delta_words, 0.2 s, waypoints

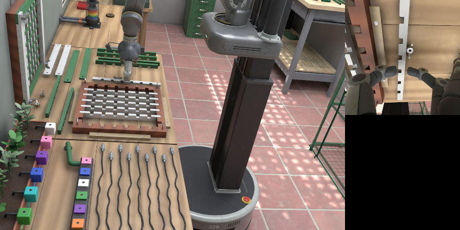R -101 784 1510, 0 100 4, -6 -4 100, 22, tips 0 -25 158, 30 124 157, 0 21 160, -30 121 160. Base. Camera 1600, 7 54 84, 99 -13 0

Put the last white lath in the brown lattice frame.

R right 0 close 3t500500499i500500501m500499500r500504497 B500500500
